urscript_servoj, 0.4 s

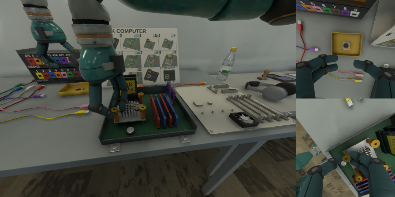R joints 86 23 -68 94 75 -94 113, 408 48 72, 1 -1 -100, 89 -45 1, 18, tips 0 -18 145, 12 17 146, -12 18 147. L joints 91 46 -70 52 -94 84 -62, 647 264 125, 9 1 -100, 6 -100 -1, 33, tips 0 26 130, 12 -24 131, -12 -25 131. Torso joints 467. Base. Head -8 33. Camera 196 -12 235, 83 -12 -54, -14 -99 0
servoj([1.4999, 0.3998, -1.1928, 1.6365, 1.3117, -1.6387, 1.9662]) # right
rq_move(218) # right
set_thumb([0.000, -0.018, 0.145]) # right
set_index([0.012, 0.017, 0.146]) # right
set_middle([-0.012, 0.018, 0.147]) # right
servoj([1.5931, 0.8061, -1.2239, 0.9066, -1.6399, 1.4713, -1.0742]) # left
rq_move(187) # left
set_thumb([0.000, 0.026, 0.130]) # left
set_index([0.012, -0.024, 0.131]) # left
set_middle([-0.012, -0.025, 0.131]) # left
set_torso([0.467])
set_base([0.000, 0.000, 0.0000])
set_head([-0.1412, 0.5748])

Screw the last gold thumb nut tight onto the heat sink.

servoj([1.5488, 0.4276, -1.2557, 1.6463, 1.3625, -1.5754, 1.1100]) # right
rq_move(214) # right
set_thumb([0.000, -0.019, 0.145]) # right
set_index([0.012, 0.018, 0.146]) # right
set_middle([-0.012, 0.019, 0.147]) # right
rq_move(188) # left
set_middle([-0.012, -0.024, 0.131]) # left
set_base([0.000, 0.000, 0.0001])
